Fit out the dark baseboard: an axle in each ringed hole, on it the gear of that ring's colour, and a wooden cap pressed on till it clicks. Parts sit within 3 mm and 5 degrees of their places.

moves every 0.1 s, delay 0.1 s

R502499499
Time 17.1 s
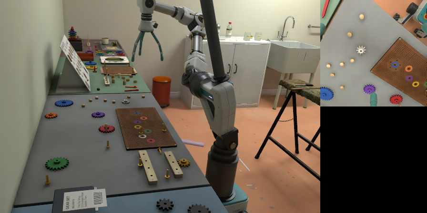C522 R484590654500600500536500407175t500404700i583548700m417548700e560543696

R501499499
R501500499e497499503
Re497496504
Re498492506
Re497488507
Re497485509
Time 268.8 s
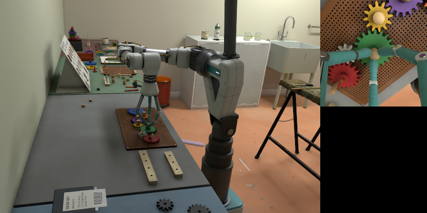C522 R496645554500600500588500547011t500490698i511508699m489506698e461580635

R501506500
R501508500
R501511500
R501512500m532483484
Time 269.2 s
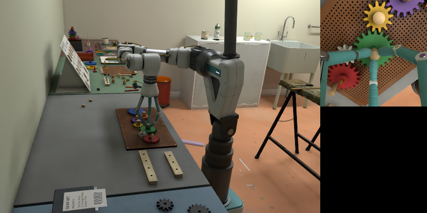C522 R496646554500600500588500547012t500489698i511508698m489506698e461581636

R501513500
Re501504504
hold
hold
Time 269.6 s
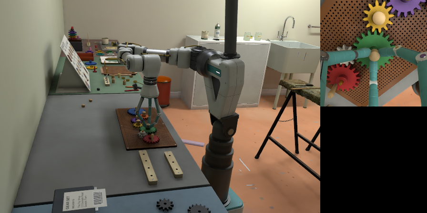C522 R496647554500600500588500547012t500489698i509510698m490506697e461581636

R501507500
hold
Rt500519493i477483489m524486489
R501504500t500507498i492494497m508495497
R501501500t500499500i501500500m500500501
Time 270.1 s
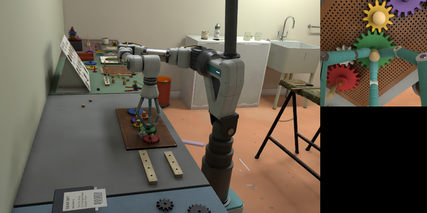C522 R496647554500600500588500547012t500488698i510510698m490506697e462581636

R501498500t500499500i501500500m499500500
R501495500t500498500i501500500m499501500
R501492500t500498500i502501500m499501500
R501488500t500495500i505502500m496502500
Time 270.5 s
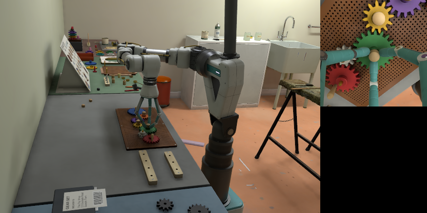C522 R496647555500600500588500547018t500486698i511511698m487508698e461581636

R502481499t500494501i506501501m494503501
R501474500i505500501
R496467505t500497501i503499501
R488464512
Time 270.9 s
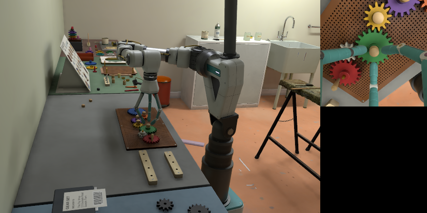C522 R495639555500600500588500547030t500479699i518512699m481511699e462577636

R474469525
R463477536
R455487545
R452494548
